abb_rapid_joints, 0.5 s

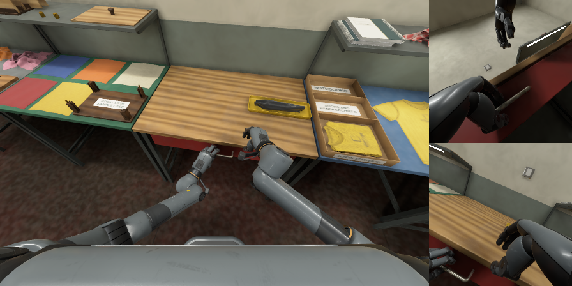R joints -4 38 -39 123 -18 -53 74, 510 -131 861, 34 22 -91, 94 -16 32, 34, tips 16 21 123, 26 72 124, 6 72 124, -13 40 66. L joints 12 14 -55 60 43 43 -18, 556 -3 695, 74 -46 -49, -41 26 -87, 20, tips 17 -29 124, 25 -65 125, 6 -66 124, -13 -40 70. Torso joints 662. Base. Head 0 55. Camera 121 0 1406, 57 0 -82, 0 -100 0
T_ROB_R: MoveAbsJ [-3.7,37.9,-39.1,122.5,-18.5,-53.3,74.4], vmax, fine, tool0;
T_ROB_R: g_MoveTo 34.5;
T_ROB_R: Set_thumb [16.3,21.4,123.3];
T_ROB_R: Set_index [25.8,72.3,124.3];
T_ROB_R: Set_middle [5.6,72.4,124.3];
T_ROB_R: Set_ring [-13.1,40.1,66.4];
T_ROB_L: MoveAbsJ [12.3,13.9,-55.5,59.7,42.5,43.2,-18.0], vmax, fine, tool0;
T_ROB_L: g_MoveTo 19.7;
T_ROB_L: Set_thumb [17.0,-29.2,123.5];
T_ROB_L: Set_index [25.1,-64.5,124.8];
T_ROB_L: Set_middle [5.6,-66.3,124.2];
T_ROB_L: Set_ring [-13.0,-39.6,70.4];
Set_torso [662.3];
Set_base [0.0,0.0,0.0];
Set_head [-0.1,55.0];

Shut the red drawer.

T_ROB_R: MoveAbsJ [-4.2,38.2,-38.9,123.1,-18.5,-53.4,74.3], vmax, fine, tool0;
T_ROB_R: g_MoveTo 36.0;
T_ROB_R: Set_thumb [17.3,20.4,123.3];
T_ROB_R: Set_index [25.8,73.3,124.3];
T_ROB_R: Set_middle [5.6,73.4,124.3];
T_ROB_R: Set_ring [-13.5,40.6,66.0];
T_ROB_L: MoveAbsJ [9.5,16.2,-54.2,65.0,41.8,41.1,-19.0], vmax, fine, tool0;
T_ROB_L: g_MoveTo 37.3;
T_ROB_L: Set_thumb [16.9,-24.1,123.4];
T_ROB_L: Set_index [25.2,-68.6,124.8];
T_ROB_L: Set_middle [5.6,-87.4,126.7];
T_ROB_L: Set_ring [-13.0,-40.6,66.4];
Set_base [-0.2,0.0,0.0];
